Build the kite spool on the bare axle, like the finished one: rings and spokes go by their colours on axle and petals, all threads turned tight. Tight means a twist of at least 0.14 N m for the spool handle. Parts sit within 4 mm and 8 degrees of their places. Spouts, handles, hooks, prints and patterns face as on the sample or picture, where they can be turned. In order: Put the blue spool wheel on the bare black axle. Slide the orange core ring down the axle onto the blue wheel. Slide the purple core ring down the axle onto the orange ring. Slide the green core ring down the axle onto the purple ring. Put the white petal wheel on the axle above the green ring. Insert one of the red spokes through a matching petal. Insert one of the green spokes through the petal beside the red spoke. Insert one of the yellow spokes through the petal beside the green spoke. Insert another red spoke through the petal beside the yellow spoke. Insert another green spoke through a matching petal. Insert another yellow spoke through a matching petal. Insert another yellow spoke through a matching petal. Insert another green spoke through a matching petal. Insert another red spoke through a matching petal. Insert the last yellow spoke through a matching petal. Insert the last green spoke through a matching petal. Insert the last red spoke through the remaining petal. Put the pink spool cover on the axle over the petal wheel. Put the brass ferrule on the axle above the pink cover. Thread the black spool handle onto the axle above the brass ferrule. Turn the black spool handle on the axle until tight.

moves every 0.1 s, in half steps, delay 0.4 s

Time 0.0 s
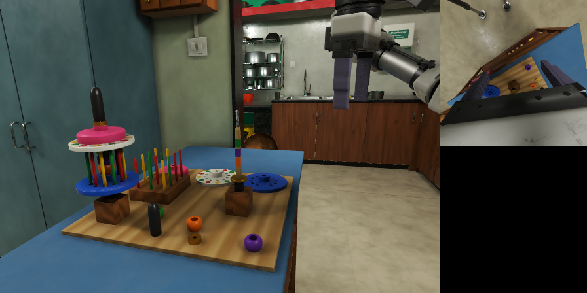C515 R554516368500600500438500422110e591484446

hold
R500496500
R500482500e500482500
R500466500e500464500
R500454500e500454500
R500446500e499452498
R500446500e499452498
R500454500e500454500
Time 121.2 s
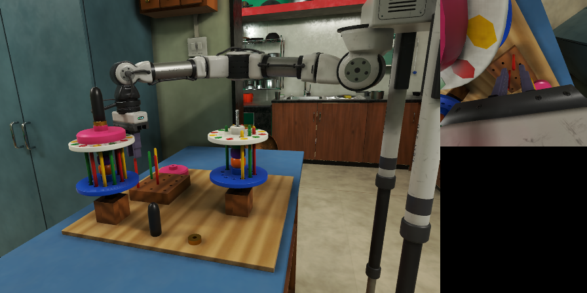C515 R436561449501600502425499566024e516497489

hold
hold
R500482500
R500460500
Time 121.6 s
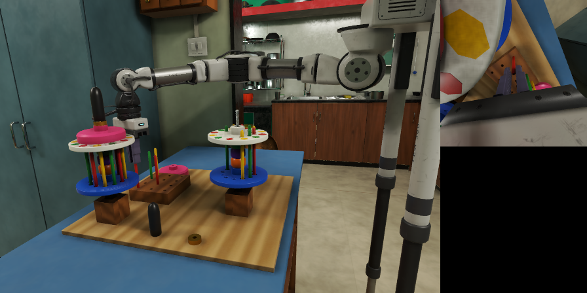C515 R436564449501600502424499566007e516498489

R500430500
R502410500
R516406495
R532414489
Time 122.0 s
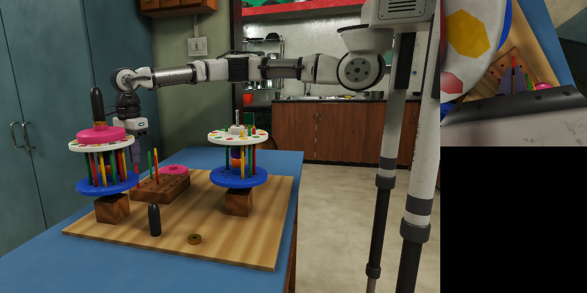C515 R436560449501600502424499566007e516496489

R553424482
R571432476
R581438473
R581440471
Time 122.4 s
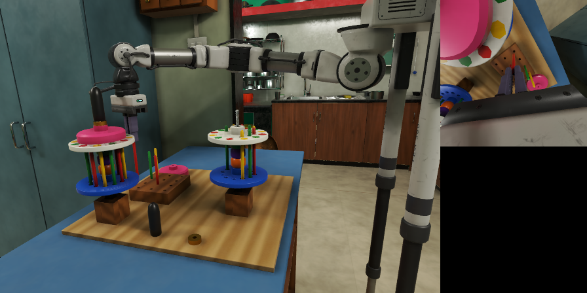C515 R439541448500600502425499566007e518486490

R581440471
R583440471
R583442471e529470519
R583442471
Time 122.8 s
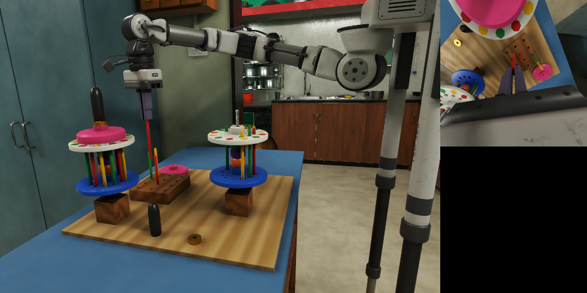C515 R455527442500600502425499566007e526477497

R581442471
R583444469
R587452469
R587462469
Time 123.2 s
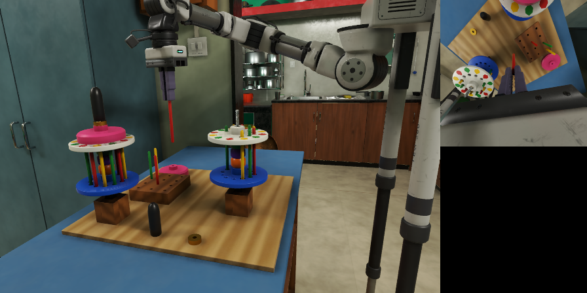C515 R473514436500600502425499566007e533469502

R575484473
R557506480
R532524487
R516530495
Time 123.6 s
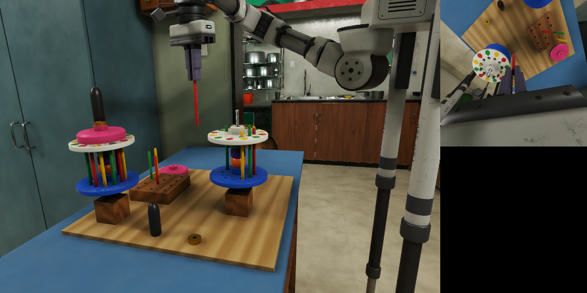C515 R489504430500600502425499566007e539462503

R506522498
hold
hold
hold
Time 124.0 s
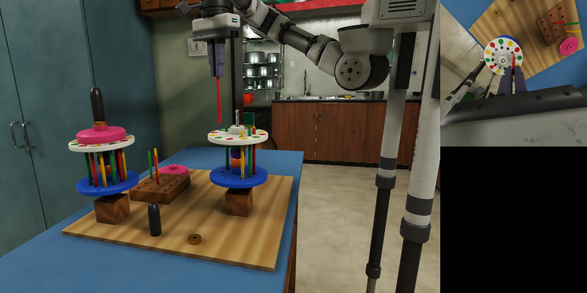C515 R499506427500600501425499566007e540462505

R500510500
R500520500498500502500
R500528500
R500534500
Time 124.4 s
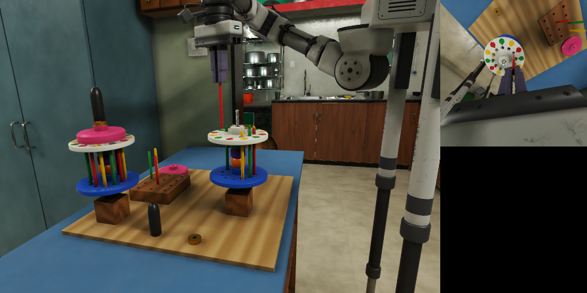C515 R499508426500600501425499566007e540463505

R500552500
R500570500
R500580500
R500580500
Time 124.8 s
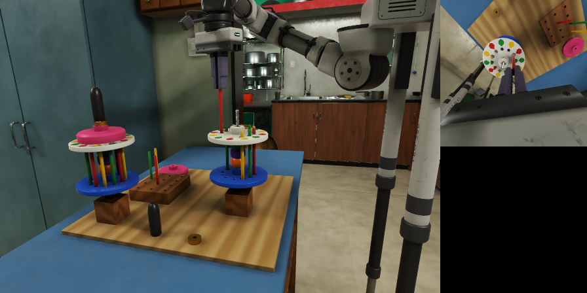C515 R500515426499600500425499566007e540465507

R500566500
R500548500
R500532500
R500522500
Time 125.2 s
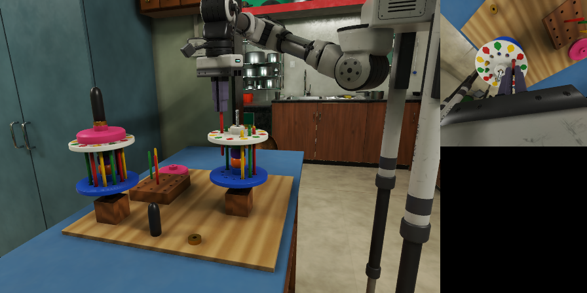C515 R500530426500600500425500566007e538472508

R500512500
hold
hold
hold
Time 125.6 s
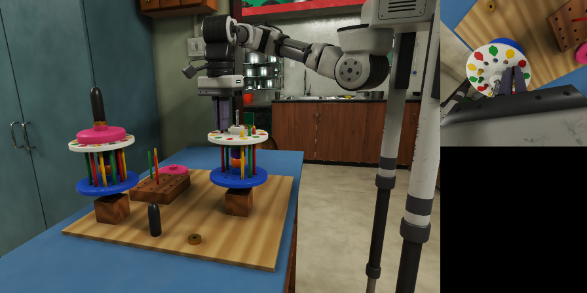C515 R500538426499600500425500566007e537475509

R500498500500500500510
R500500500500500500509
R500500500
hold
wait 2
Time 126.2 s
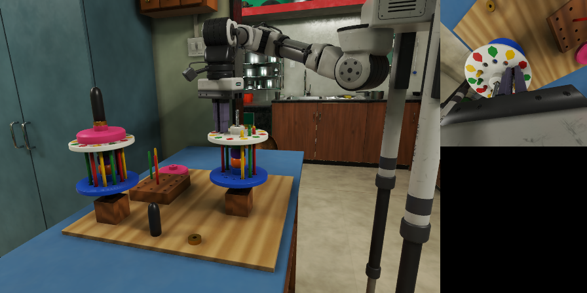C515 R500538426499600500425499566009e537475509

R498490502
R496470504
R488460512500500500508
R471464525500498500500
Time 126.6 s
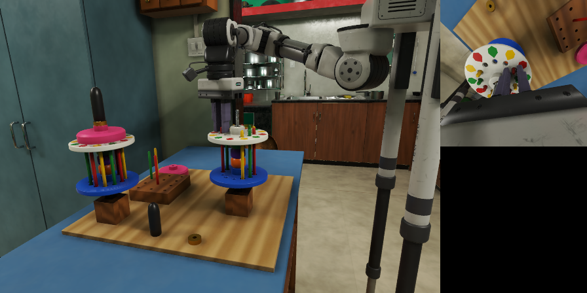C515 R500538426499600500425499566016e537475509

R453480542500496500500
R434502558500496500500
R424522569500496500500
R421532571502494500500
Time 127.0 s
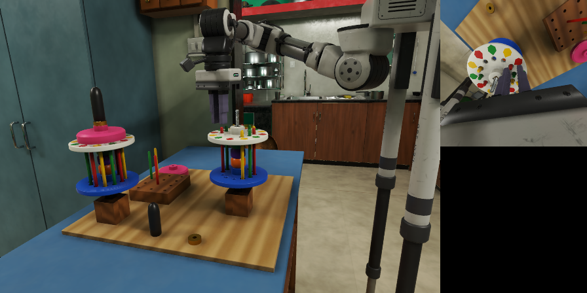C515 R497531429499600500424499565022e539473509

R421534571502494500500
R422534569500494500500
R422536569500494500500
R422536569502494502500
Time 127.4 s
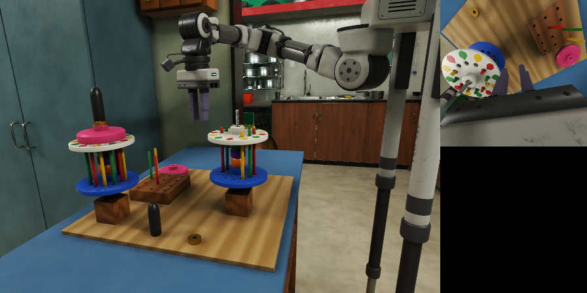C515 R479535445500600501422500562024e540478512

R422536569502494502500
R422534569500494502500
R424538565
R432544560502496500500
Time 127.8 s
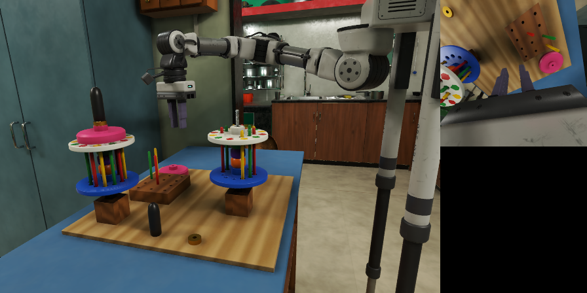C515 R465542458501600501419500559024e537484512

R448546544502496500500
R469544525
R486532510500498502500
R496514502
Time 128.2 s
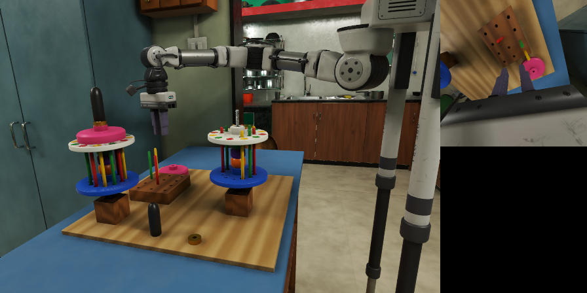C515 R449550473502600501417501556024e531490508

hold
hold
hold
R500514498
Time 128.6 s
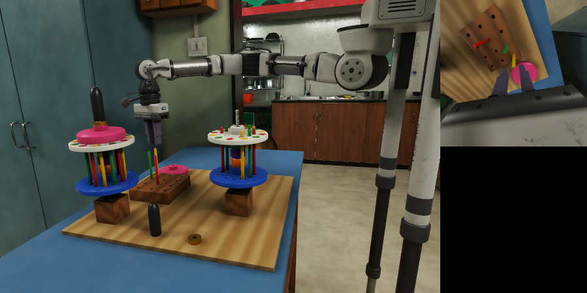C515 R445557476501600501416500555024e529494507

R500528498
R500532498
R498524500500500500476
R500514500
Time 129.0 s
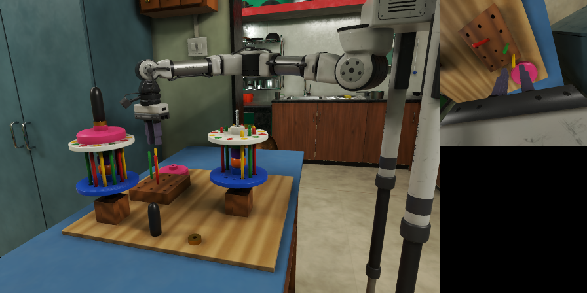C515 R445558476501600501416500555024e529494507

R500508500
hold
hold
hold
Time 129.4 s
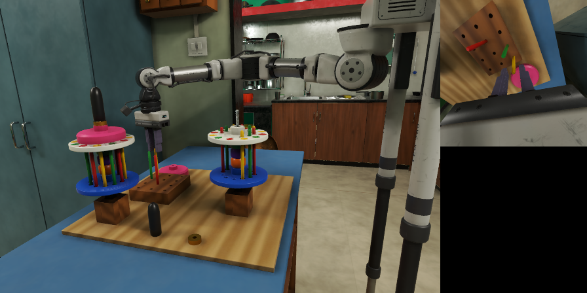C515 R445564476501600501416500555010e529497507

R500480500
R500454500
R502422500
R504402496
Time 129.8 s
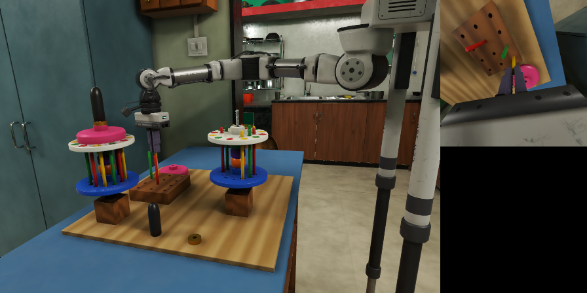C515 R445564476501600502416500555007e529497507

R517402483
R531414467
R548426452
R560434440e522468511
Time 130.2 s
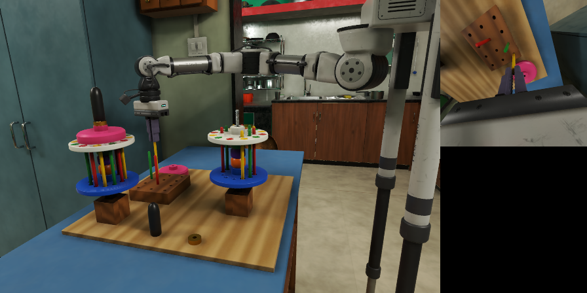C515 R445549476501600501416500555006e530490507

R566438434
R568440432
R568440432
R566440432
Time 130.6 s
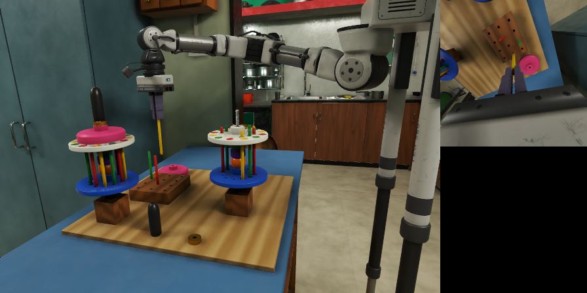C515 R455532466501600502417500555006e534481508

R566440432
R566442432
R566442430
R568444430
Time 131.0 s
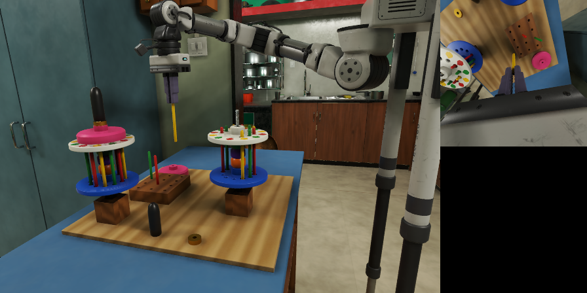C515 R469519452500600501417499555006e538472508

R573452428
R573466426e489484480
R562488436500500500500e477510483
R548512450e478516489
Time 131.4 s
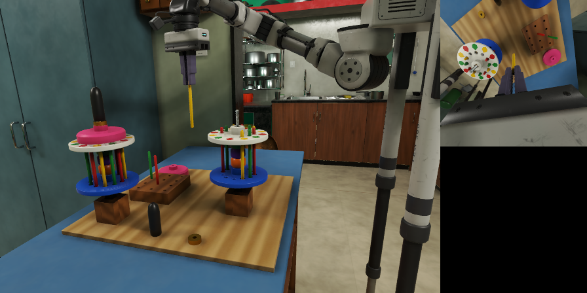C515 R484506437500600501417499555006e540464505

R531528469
R517534485
R506524494
hold
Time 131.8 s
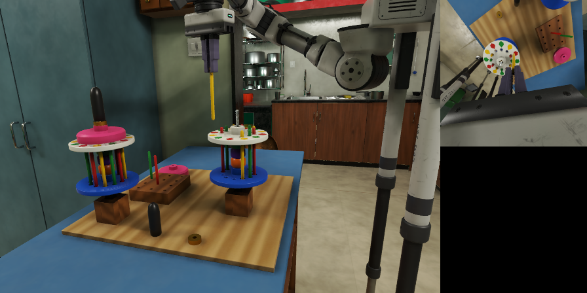C515 R497503423500600501417499555006e536463502

hold
R498500500
hold
hold
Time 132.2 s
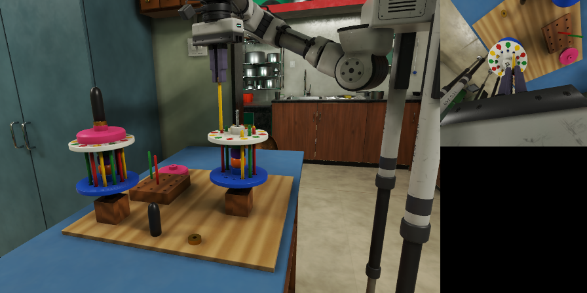C515 R499507421500600501417499555006e536464502

R500510502
R500520502
R500528502498500500500
R500534500
R502552500
R500570500
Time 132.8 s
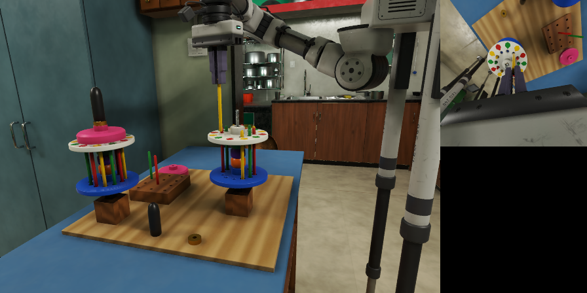C515 R499509421500600501417499555006e535465502

R500582500
R500582500
R500566498
R500548498
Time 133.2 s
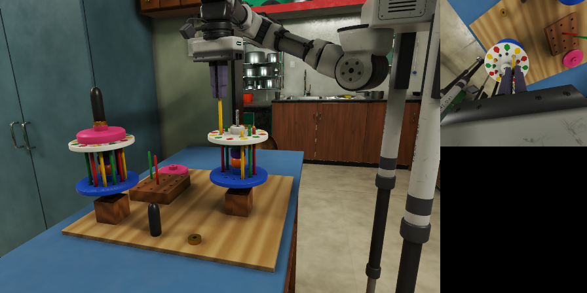C515 R499521421500600500417500555006e534470504

R500532500
R500522500
hold
R500502500
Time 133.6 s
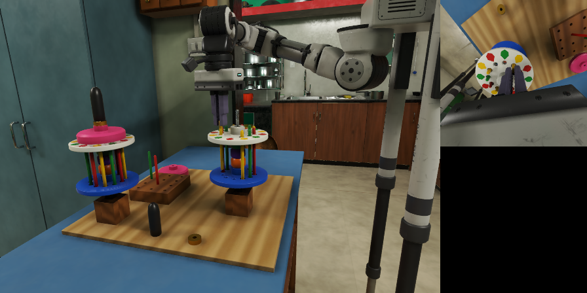C515 R499535421500600500417500555006e533476505

hold
hold
R500500500500500500510
hold
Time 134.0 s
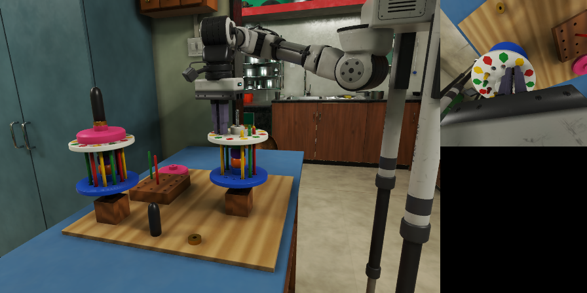C515 R499538421500600500417500555006e532478505

hold
hold
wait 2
R498490502
R496470504
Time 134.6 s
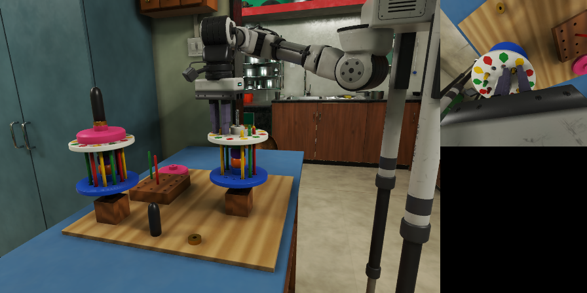C515 R499538421500600500417500555016e532478505

R486460512500496500507
R471462523500492500500
R449478540500488500500
R430500556500482500500
R420518565500478500500
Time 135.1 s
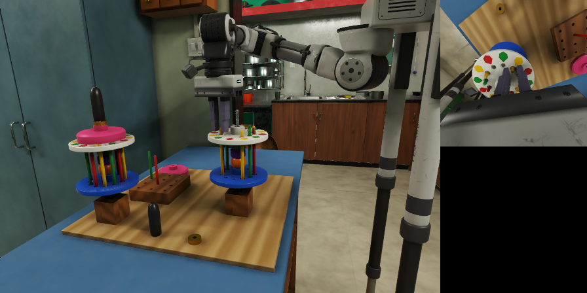C515 R499534422500600500416500555016e533476505

R418530567502478500500
R418534565502480500500
R420536563500480500500
R420538565500478502500
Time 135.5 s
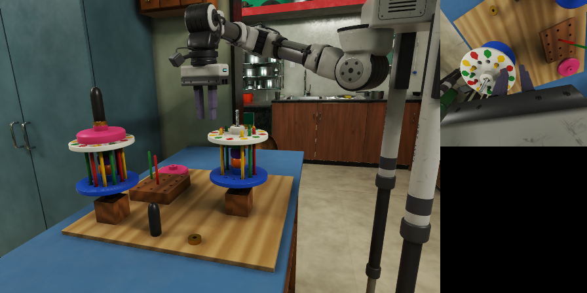C515 R486531431500600500411500545023e534479508

R418538565500478502500
R418538563502478502500
R418536563502478502500
R424540561500480502500
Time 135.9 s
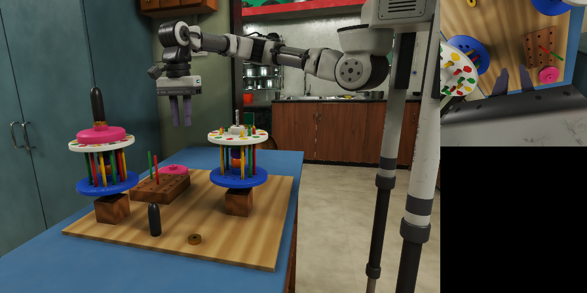C515 R469539446501600501405501531023e533486508

R430546554500482502500
R447548540502486502500
R469544521502492502500
R488532508
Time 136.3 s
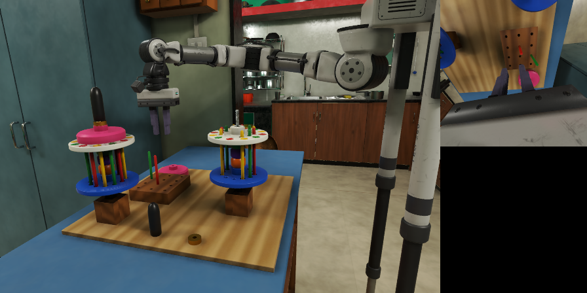C515 R452547460501600501401501515023e528492505

R494514502
R498502500500500500500
hold
hold
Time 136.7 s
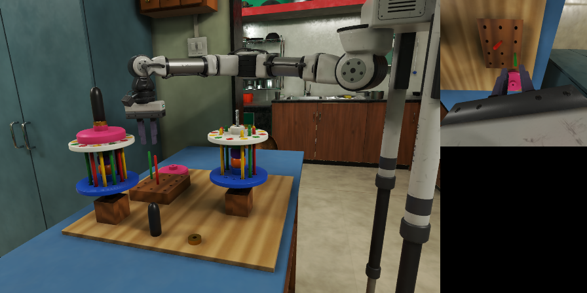C515 R443557467501600502400501506023e525497502

R500514500
R502526500
R502530500
R500524500500500500476
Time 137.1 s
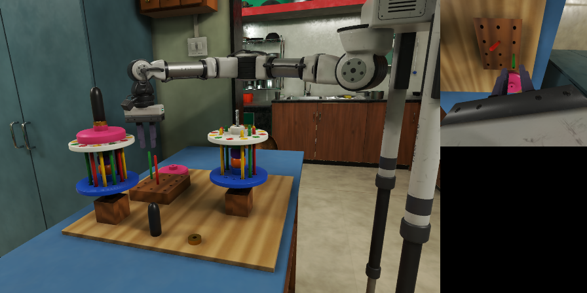C515 R442557467501600502400501506023e525497502

R500514500
R500506500
R500502500
hold
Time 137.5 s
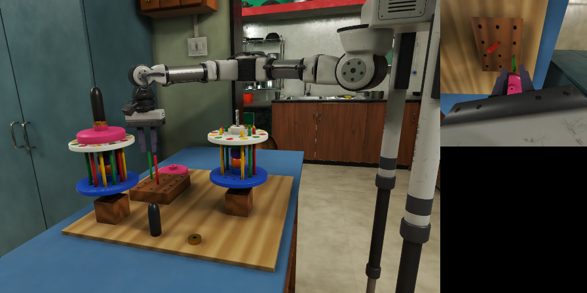C515 R442562467501600502400501506023e525499502

hold
R500482500
R500458500
R500428500
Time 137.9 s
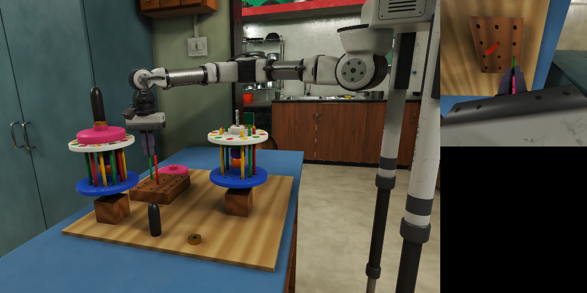C515 R442564467501600502400501506007e525500502

R502408500
R508400494
R514400486
R525402477
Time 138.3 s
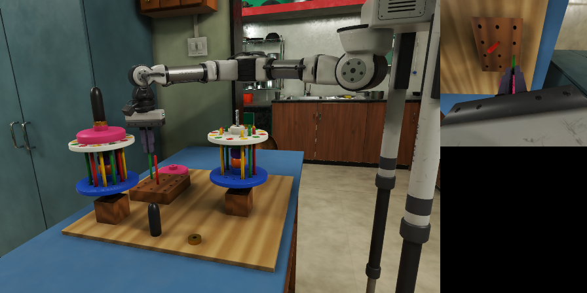C515 R442558467501600502400501506007e525495502

R537410467
R554426456
R564440446
R570450440
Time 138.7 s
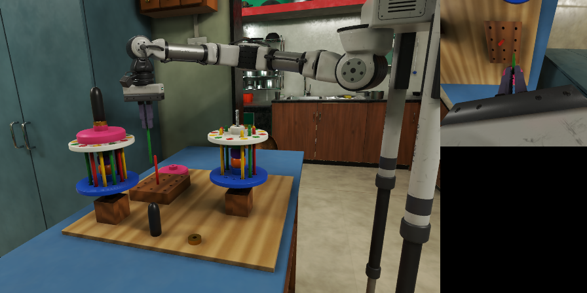C515 R445533465501600502400501506007e527484502

R572456438e516480509
R574458437
R574458437
R572458436
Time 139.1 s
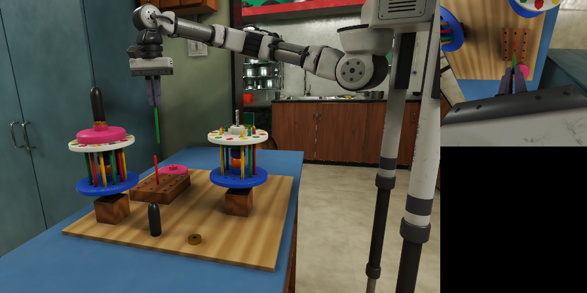C515 R456521455500600502400500506007e531476504

R572458436
R574460437
R574462437
R576470435
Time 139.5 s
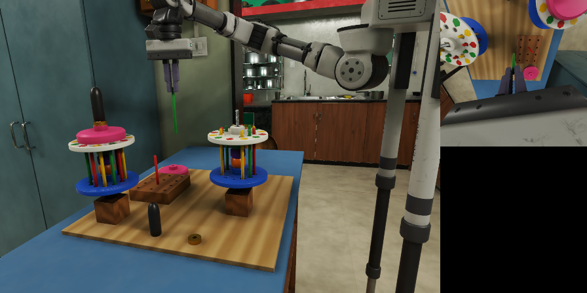C515 R472511442500600502400500506007e534471504

R574480435
R564500444
R547520458
R529532475
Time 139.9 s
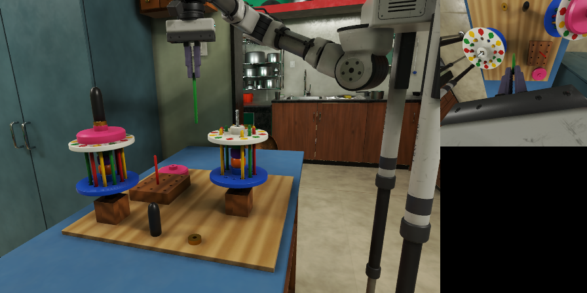C515 R488502428500600501400500507006e535464501

R512534488
R504522496
hold
hold
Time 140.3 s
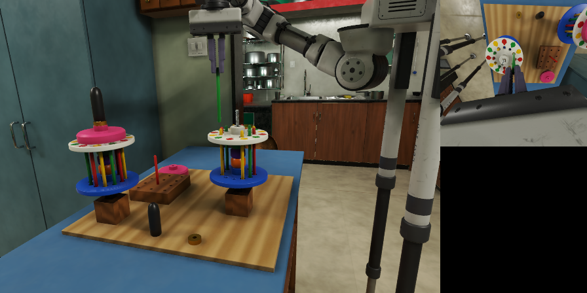C515 R500504417500600501400500506006e534462499

hold
R500510500
R500520500
R500528502
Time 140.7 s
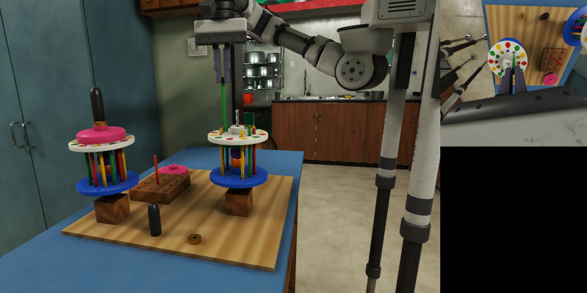C515 R501507416500600501400500506006e534463499

R500534502
R500552500
R500570498
R500582498
